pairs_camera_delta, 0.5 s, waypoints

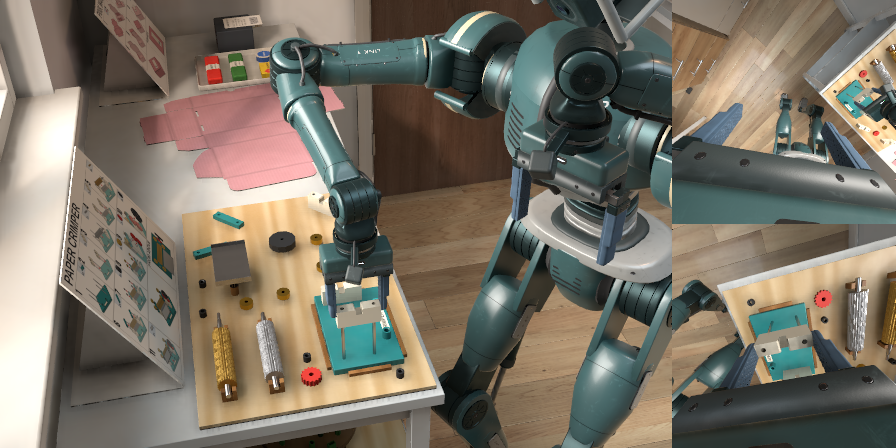R 36 134 1396, 4 81 59, -98 15 -13, 73. L 262 7 978, 4 81 58, -66 -42 63, 110. Base. Camera 1065, -4 -81 -58

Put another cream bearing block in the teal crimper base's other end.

R: position x=+4 y=+58 z=+42 rotation rx=+0.1 ry=-0.2 rz=+0.3 grip=-11 | L: position x=+0 y=+0 z=+0 | base forward=-1 left=+0 turn_left=+0.0
